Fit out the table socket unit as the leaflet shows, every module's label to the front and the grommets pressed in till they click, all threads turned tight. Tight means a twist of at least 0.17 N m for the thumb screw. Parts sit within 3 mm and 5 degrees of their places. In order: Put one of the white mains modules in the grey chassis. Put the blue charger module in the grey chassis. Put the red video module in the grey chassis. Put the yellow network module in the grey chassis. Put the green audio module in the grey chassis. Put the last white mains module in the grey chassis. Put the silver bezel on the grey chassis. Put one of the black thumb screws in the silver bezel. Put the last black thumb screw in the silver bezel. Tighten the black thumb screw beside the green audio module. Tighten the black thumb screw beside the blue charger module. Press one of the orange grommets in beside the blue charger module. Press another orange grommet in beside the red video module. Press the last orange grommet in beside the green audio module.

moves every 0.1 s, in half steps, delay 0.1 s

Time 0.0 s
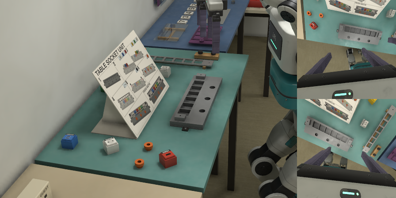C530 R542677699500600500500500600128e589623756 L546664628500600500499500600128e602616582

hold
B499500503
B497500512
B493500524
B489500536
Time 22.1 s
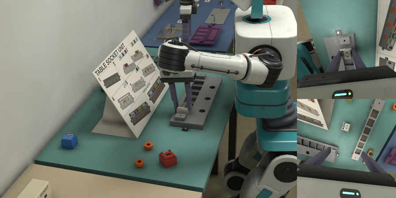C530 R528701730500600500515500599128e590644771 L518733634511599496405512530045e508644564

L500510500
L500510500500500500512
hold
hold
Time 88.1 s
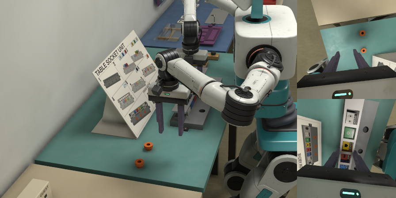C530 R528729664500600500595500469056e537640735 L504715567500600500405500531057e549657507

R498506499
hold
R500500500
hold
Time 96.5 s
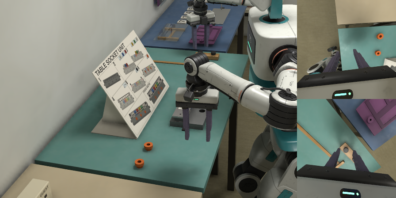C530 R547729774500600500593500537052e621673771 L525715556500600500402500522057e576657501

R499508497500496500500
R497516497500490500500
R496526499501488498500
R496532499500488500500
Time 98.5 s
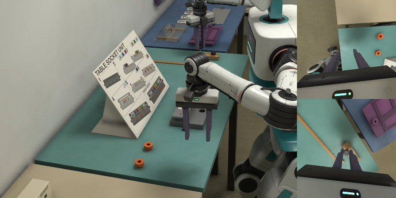C530 R546727772500600500588500547023e621673771 L525715556500600500402500522057e576657501

R480450400499470497500e459476506
R478474385499466497500
R475490379498464499500
R474500377497464501500
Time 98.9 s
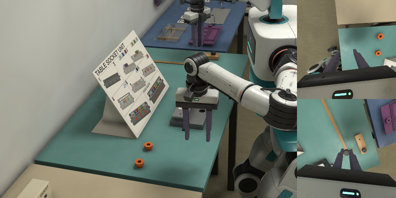C530 R541717750501600501576499565023e612668772 L525715556500600500402500522057e576657501

R473500374497464501500
R475502375498464499500e415452487
R475502375498462499500e408446478
R473500374497462501500e403446468
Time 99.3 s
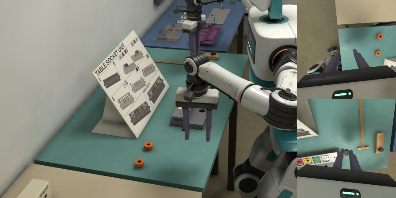C530 R536717723501600502555498584023e595659771 L525714556500600500402500522057e576657501

R473500374497464501500e400452458
R473502374496464500500e397458444
R473502374496464500500e398462431
R473500374497464501500
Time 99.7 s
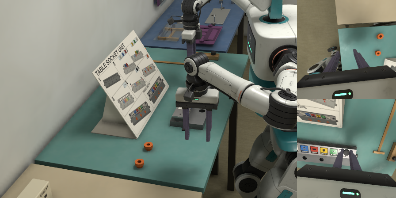C530 R530717696501600501529499596023e573647761 L525715556500600500402500522057e576657501

R473500374497464501500
R473500374497464501500
R471500373498462499500e423486398
R471502373498462499500e432490391
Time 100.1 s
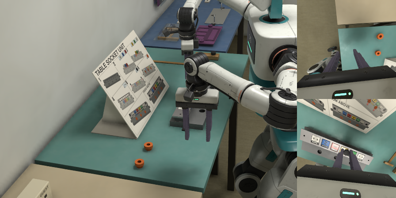C530 R524717670501600501502499600023e552642742 L525715556500600500402500522057e576657501

R473502374497464501500e443498391
R473500374497464501500e454504390
R471500378497464501500e463510390
R474504388497468501500e473512396
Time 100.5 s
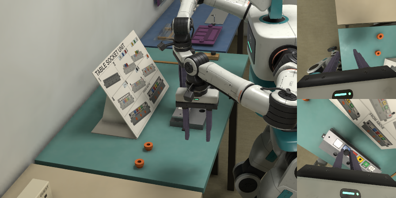C530 R518717640501600502471499596023e536642711 L525715556500600500402500522057e576657501

R478510400497472503500
R482516425497478503500
R486522452497486501500
R491522477
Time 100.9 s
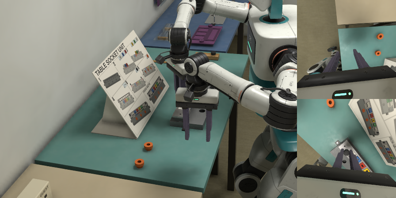C530 R515720624500600501457499590023e534644697 L525715556500600500402500522057e576657501

R496522494
R498516499
R498512499
R500508500500498500500
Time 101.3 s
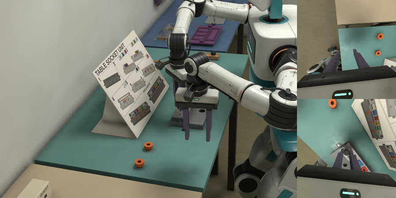C530 R514724622500600500456500590023e533647694 L525715556500600500402500522057e576657501

R500504500
hold
hold
hold
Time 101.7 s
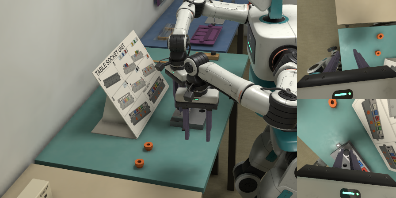C530 R514725622500600500455500589023e533648694 L525715556500600500402500522057e576657501

R499502497
R500506496
R501508498
R500508500
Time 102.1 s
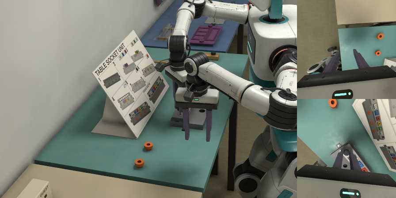C530 R514726621500600500455500589023e533648693 L525715556500600500402500522057e576657501

R500508500
R500508500
R499508502
R499508502
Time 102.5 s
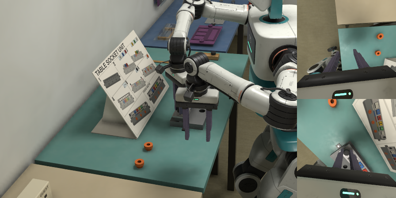C530 R514727621500600500455500589023e533649693 L525715556500600500402500522057e576657501

R499506502
R500506500
R500506500
R500506500
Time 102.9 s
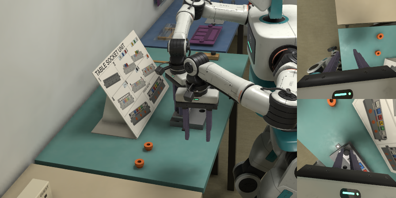C530 R514729622500600500455500589023e532650693 L525715556500600500402500522057e576657501

R500504500
hold
hold
R500504500500524500500
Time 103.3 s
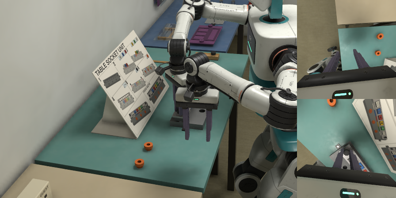C530 R514729622500600500455500589023e532650693 L525715556500600500402500522057e576657501

R500502500500552500500
R500502500500578500500
R500502500500596500500e504484495
R500504500500604500500
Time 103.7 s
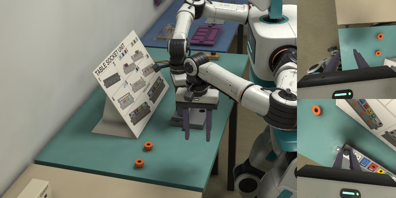C530 R514729622500600500497500600023e533649693 L525715556500600500402500522057e576657501

R500504500500606500500
R501504498500606500500e505482493
R501504498500606500500
R501504498500604500500
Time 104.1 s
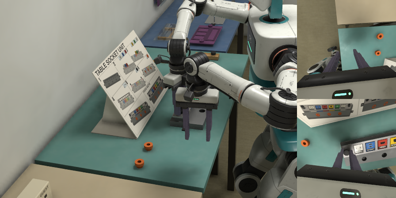C530 R514729622500600500570500572023e534645692 L525714556500600500402500522057e576657501

R501504498498604499500
R501504498498606499500e507478492
R499504497500606500500
R499504497500606500500
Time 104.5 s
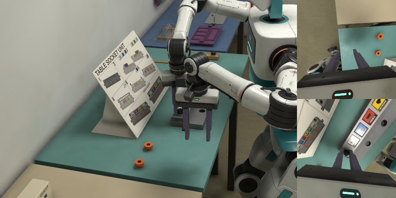C530 R514729622500600500600500500023e535640691 L526714556500600500402500522057e576657501

R499504497498606499500
R499504497500604500500
R499504497500604500500e513476483
R499504497500606500500
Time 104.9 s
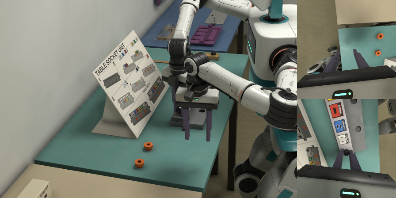C530 R514729622500600500571500429023e537636689 L526714556500600500402500522057e576657501

R498504499500606500500
R498504499499606502500
R498504499499602502500e517472477
R498504499500586500500
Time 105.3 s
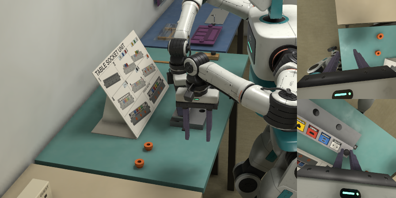C530 R514729622500600500490500401023e541629684 L525714556500600500402500522057e576657501

R498504499500564500511
R498504499499534502500
hold
R498502499500502500500
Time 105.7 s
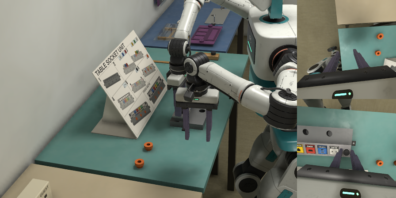C530 R514729622499600500461500408034e542627682 L525715556500600500402500522057e576657501

hold
hold
hold
R500484500 L499500508500490500500
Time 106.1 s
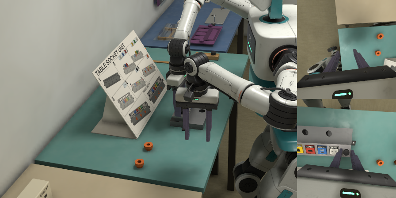C530 R514729622500600500460500408034e542627682 L525714556500600500402500522057e576657501

R502470505500496500500 L497502518500476500500
R509462533500484500500 L494504532500460500500
R520466565500468500503 L492506544500444500500
R528476594500456500500 L489506558500428500500
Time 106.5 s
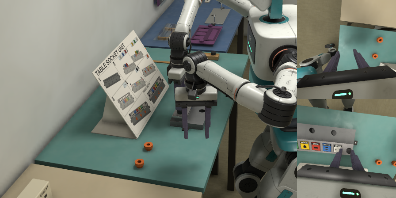C530 R515723626499600500468500405034e544624686 L524715561500600500400500499057e573656503

R535488612501448498500 L489506564500418500497
R537496617501444498500 L488506566500414500500e446474535
R537500617501442498500 L488506566502414501500e448472540
R536500619501442498500 L488506566502414501500e450476541
